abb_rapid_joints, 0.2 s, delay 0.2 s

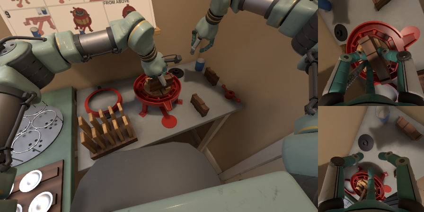R joints 109 42 -104 72 -109 87 -7, 665 -313 210, 36 7 -93, -91 -19 -37, 41, tips 0 -29 146, 25 14 147, -25 15 147. L joints 95 9 -85 91 -122 86 -112, 528 -114 163, 23 -36 -91, -97 -19 -17, 15, tips 0 25 145, 6 -8 141, -6 -8 141. Torso joints 253. Base. Head -11 51. Camera 101 -17 523, 61 -12 -78, -19 -98 0
T_ROB_R: MoveAbsJ [109.3,41.7,-103.7,72.1,-108.5,86.9,-7.2], vmax, fine, tool0;
T_ROB_R: g_MoveTo 41.3;
T_ROB_R: Set_thumb [0.0,-28.7,146.5];
T_ROB_R: Set_index [24.9,14.2,146.8];
T_ROB_R: Set_middle [-24.7,14.5,146.8];
T_ROB_L: MoveAbsJ [94.8,8.8,-85.4,91.4,-121.8,86.2,-111.8], vmax, fine, tool0;
T_ROB_L: g_MoveTo 14.7;
T_ROB_L: Set_thumb [0.0,25.1,144.9];
T_ROB_L: Set_index [6.2,-8.5,140.5];
T_ROB_L: Set_middle [-6.4,-8.3,140.8];
Set_torso [253.3];
Set_base [0.0,0.0,0.0];
Set_head [-11.2,51.1];

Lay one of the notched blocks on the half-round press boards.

T_ROB_R: g_MoveTo 41.0;
T_ROB_R: Set_thumb [0.0,-28.5,146.4];
T_ROB_R: Set_index [24.6,14.7,146.7];
T_ROB_R: Set_middle [-24.7,14.7,146.7];
T_ROB_L: MoveAbsJ [93.8,8.9,-85.9,92.0,-122.6,85.5,-110.9], vmax, fine, tool0;
T_ROB_L: g_MoveTo 10.8;
T_ROB_L: Set_thumb [0.0,-9.7,122.2];
T_ROB_L: Set_index [5.7,14.6,132.5];
T_ROB_L: Set_middle [-3.8,15.2,130.9];
